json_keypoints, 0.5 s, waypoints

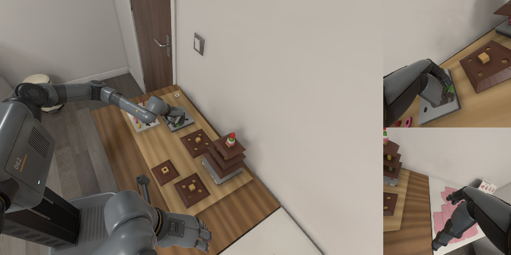R 561 -340 1095, 0 -1 -100, 96 -30 0, 96, tips 17 -13 122, 29 106 123, 6 107 125, -18 107 121. L 658 223 876, 3 1 -100, -91 -41 -3, 18, tips 16 -28 123, 25 -62 125, 6 -62 124, -13 -41 59. Base. Camera 530 -440 1664, 19 61 -77, 97 -24 5
{"right": {"points": [561.3, -339.2, 1214.7, 506.0, -323.2, 1094.5, 616.8, -357.5, 1095.0], "thumb": [16.9, -12.7, 121.9], "index": [29.1, 106.0, 123.5], "middle": [5.6, 107.0, 124.6], "ring": [-18.0, 106.8, 121.1]}, "left": {"points": [654.9, 221.4, 995.7, 641.0, 214.9, 875.2, 675.3, 230.2, 876.3], "thumb": [16.5, -27.7, 123.5], "index": [24.8, -61.7, 124.8], "middle": [5.6, -62.0, 124.4], "ring": [-13.4, -41.2, 58.6]}, "base": [0.0, 0.0, 0.000]}

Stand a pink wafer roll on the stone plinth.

{"right": {"points": [561.2, -339.2, 1214.8, 506.0, -323.2, 1094.5, 616.8, -357.6, 1095.1]}, "left": {"points": [551.5, 192.6, 977.5, 543.2, 189.6, 857.3, 564.3, 197.6, 857.8], "thumb": [17.5, -34.7, 121.7], "index": [24.8, -58.5, 123.7], "middle": [5.6, -60.0, 123.4], "ring": [-13.3, -41.3, 58.6]}}
